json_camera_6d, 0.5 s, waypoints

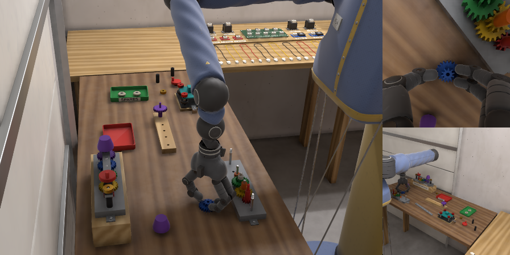R 47 224 1418, -2 86 50, 81 31 -49, 33, tips 0 -29 159, 15 27 160, -15 27 160. Base. Camera 915, 2 -87 -50
{"arm": {"position": [0.047, 0.224, 1.418], "rotation": [0.581, -0.399, 0.709, 0.814, 0.307, -0.494], "gripper": 0.033, "thumb": [0.000, -0.029, 0.159], "index": [0.015, 0.027, 0.160], "middle": [-0.015, 0.027, 0.160]}, "base": [0.000, 0.000, 0.000]}

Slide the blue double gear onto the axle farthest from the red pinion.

{"arm": {"position": [0.047, 0.226, 1.420], "rotation": [0.603, -0.390, 0.697, 0.798, 0.316, -0.513], "gripper": 0.024, "thumb": [0.000, -0.024, 0.159], "index": [0.015, 0.023, 0.161], "middle": [-0.015, 0.023, 0.161]}, "base": [0.000, 0.000, 0.000]}
